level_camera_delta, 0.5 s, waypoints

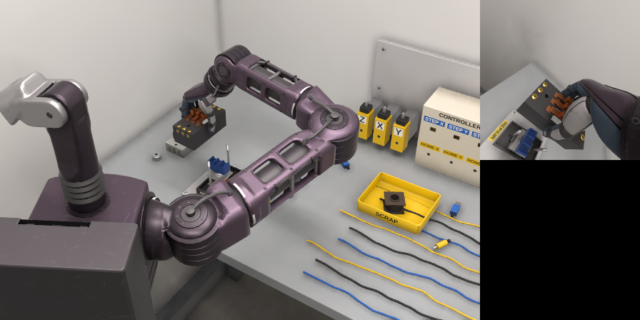R -126 861 1190, 0 100 0, -80 0 59, 53, tips 14 6 105, 18 72 105, 3 72 105, -10 72 102, -23 72 92. Base. Camera 1042, -3 63 77, 100 4 0

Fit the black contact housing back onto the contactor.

R537560490499499499486t499523497i500488499m500493499r500497501l500499500 B500500500
